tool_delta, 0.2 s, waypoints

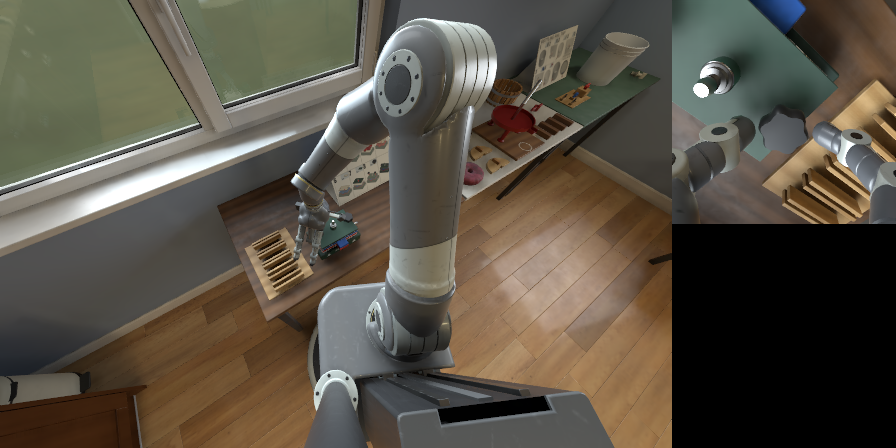R -68 738 408, 0 100 0, -33 0 -94, 47, tips 0 -36 176, 30 124 157, 0 35 178, -30 125 157. Base. Camera 1605, 0 86 51, 100 0 0

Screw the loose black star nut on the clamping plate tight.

R501500502500500448499t500501500i500499501m500501500r500500500 B500500500
